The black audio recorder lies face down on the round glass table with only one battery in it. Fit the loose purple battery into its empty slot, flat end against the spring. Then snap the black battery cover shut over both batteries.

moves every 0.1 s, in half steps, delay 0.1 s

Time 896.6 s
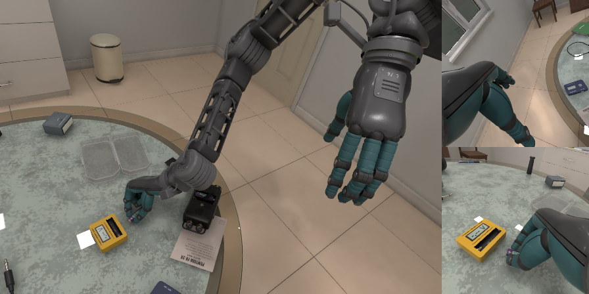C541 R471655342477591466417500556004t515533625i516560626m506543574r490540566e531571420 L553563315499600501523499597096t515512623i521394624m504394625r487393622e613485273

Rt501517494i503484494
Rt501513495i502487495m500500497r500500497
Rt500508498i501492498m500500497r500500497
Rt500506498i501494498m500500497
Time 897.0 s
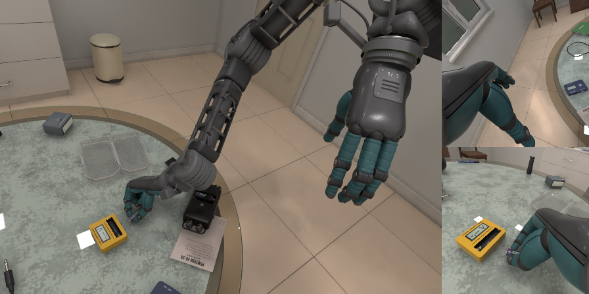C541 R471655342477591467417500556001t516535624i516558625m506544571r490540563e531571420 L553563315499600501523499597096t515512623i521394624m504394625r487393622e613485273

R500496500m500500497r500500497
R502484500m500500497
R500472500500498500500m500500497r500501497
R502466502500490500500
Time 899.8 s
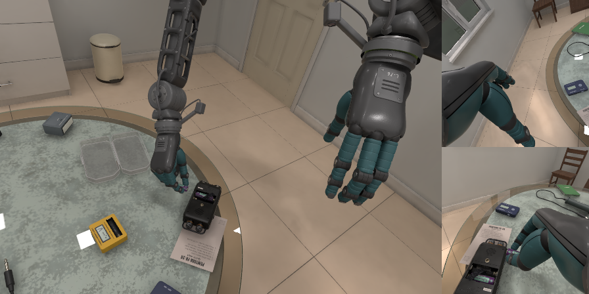C541 R499636355544588485468500405002t516534624i516558625m507545563r490544556e498523438 L553563315499600501523500597096t515512623i521394624m504394625r487393622e613485273

R504500500
hold
hold
R508502501498500494500
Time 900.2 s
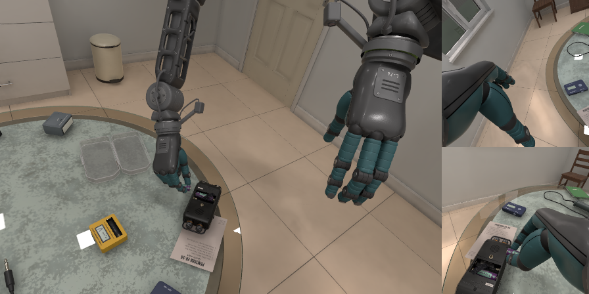C541 R501636355545588488473500404002t516534624i516559625m507545563r490543556e497523436 L553563315499600501523500597096t515512623i521394624m504394625r487393622e613485273

R518504501497498488500
R526504500495498482500
R530504498495500480500
R534506500495500478500
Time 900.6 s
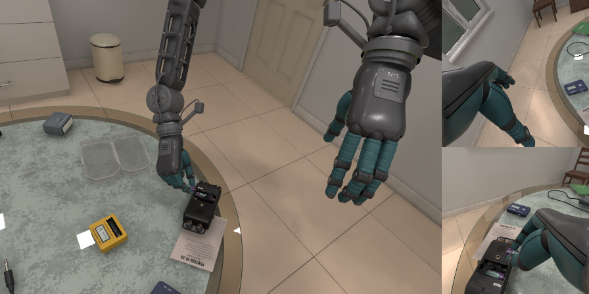C541 R505636356552584487474500403002t516534624i516559625m507545563r490543556e497525436 L553563315499600501523499597096t515512623i521394624m504394625r487393622e613485273

R536508500494498476500
R534510500494498476500
R530510500493500478500
R526510500495500482500
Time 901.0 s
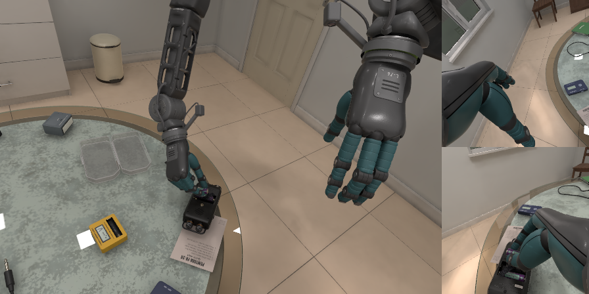C541 R513638355566573484475501403002t516534624i516559625m507545563r490543556e498529433 L553563315499600501523499597096t515512623i521394624m504394625r487393622e613485273

R522512501497500486500
R516510501497500490500
R510506501499498492500
R504504500
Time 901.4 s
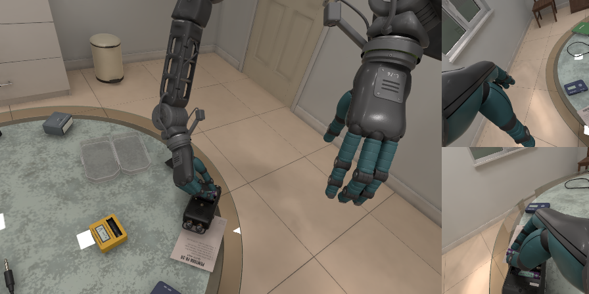C541 R518640355574564481475500403002t516534624i516559625m507545563r490543556e500534431 L553563315499600501523500597096t515512623i521394624m504394625r487393622e613485273

R502502498500500498500
hold
hold
hold
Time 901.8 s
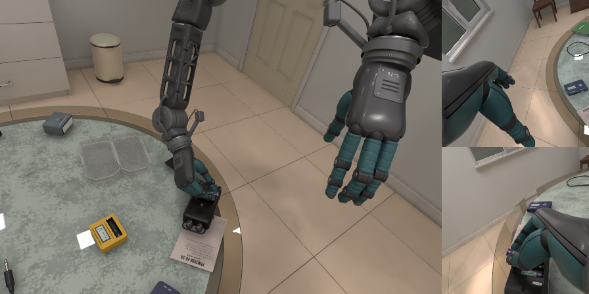C541 R519640355576563482476501403002t516534624i516559625m507545563r490543556e500535430 L553563315499600501523499597096t515512623i521394624m504394625r487393622e613485273

R496502500
R496506502
R496508502
R498510500
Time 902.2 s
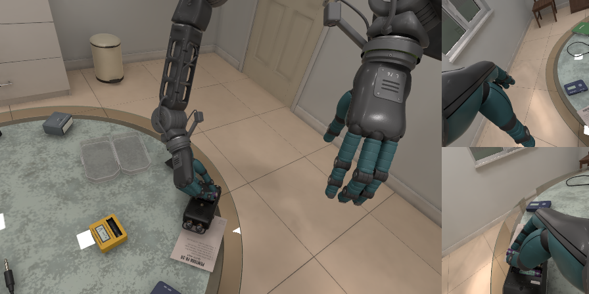C541 R518641356576563482476501403002t516534624i516559625m507545563r490543556e500535430 L553563315499600501523499597096t515512623i521394624m504394625r487393622e613485273

R498510500
R498510500
R498510500
R496510500
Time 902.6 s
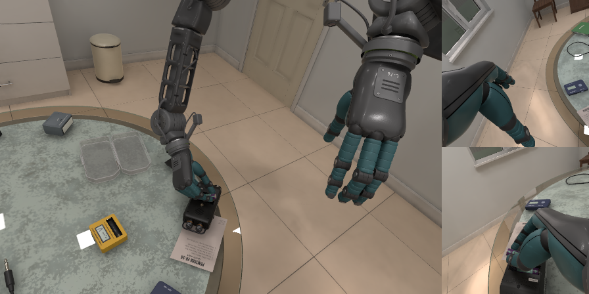C541 R517643356576563482476501403002t516534624i516559625m507545563r490543556e501537429 L553563315499600501523499597096t515512623i521394624m504394625r487393622e613485273

R496508502
R498508500
R498508500
R498506500
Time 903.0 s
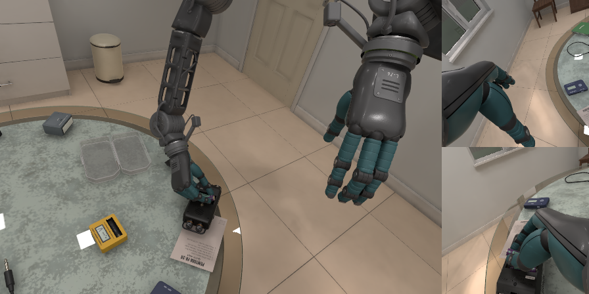C541 R517645356576563482476501403002t516534624i516559625m507545563r490543556e501539427 L553563315499600501523499597096t515512623i521394624m504394625r487393622e613485273

R498506500
hold
R500504500
hold
